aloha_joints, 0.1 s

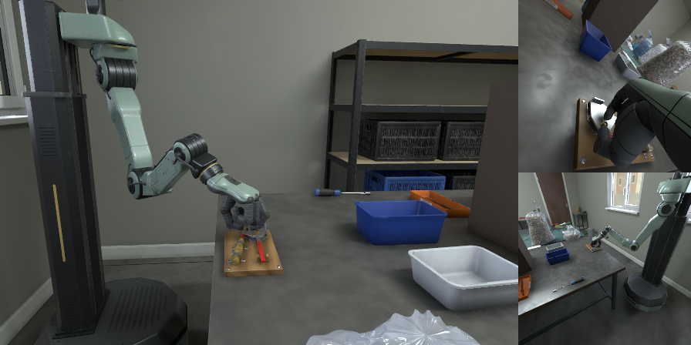R joints 60 22 101 18 -81 -25, 460 -506 30, 10 -12 -99, 83 -53 15, 6, tips 23 38 128, 24 74 130, 8 52 81, -14 50 72. Torso joints 484. Base. Camera 316 -1266 361, 22 95 -22, 97 -22 1
[1.054, 0.385, 1.761, 0.310, -1.410, -0.429, 0.05, 0.023, 0.038, 0.128, 0.024, 0.074, 0.130, 0.008, 0.052, 0.081, -0.014, 0.050, 0.072, 0.484, 0.000, 0.000, 0.000]

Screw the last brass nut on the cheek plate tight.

[1.106, 0.456, 1.656, 0.505, -1.508, -0.753, 0.05, 0.023, 0.038, 0.129, 0.024, 0.074, 0.130, 0.008, 0.053, 0.081, -0.014, 0.050, 0.072, 0.484, 0.000, 0.000, 0.000]
